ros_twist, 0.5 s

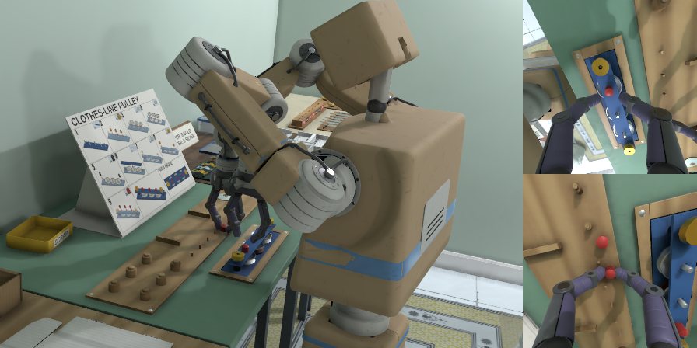R 386 -53 21, 0 0 -100, -100 7 0, 12, tips 0 -14 145, 0 14 146. L 267 51 72, 0 0 -100, 100 -7 0, 26, tips 0 22 146, 0 -21 146. Base. Camera -325 1147 635, 44 -84 -32, -87 -49 9

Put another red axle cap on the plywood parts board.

right_twist: {linear: {x: 0.000, y: 0.000, z: 0.001}, angular: {x: 0.00, y: 0.00, z: 0.00}}
right_gripper: {position: 0.019}
right_thumb: {thumb_x: 0.000, thumb_y: -0.015, thumb_z: 0.002}
right_index: {index_x: 0.000, index_y: 0.019, index_z: 0.004}
left_twist: {linear: {x: 0.000, y: 0.000, z: 0.000}, angular: {x: 0.00, y: 0.00, z: 0.00}}
left_gripper: {position: 0.026}
left_thumb: {thumb_x: 0.000, thumb_y: 0.000, thumb_z: 0.000}
left_index: {index_x: 0.000, index_y: 0.000, index_z: 0.000}
cmd_vel: {linear: {x: 0.000, y: 0.000}, angular: {z: 0.000}}
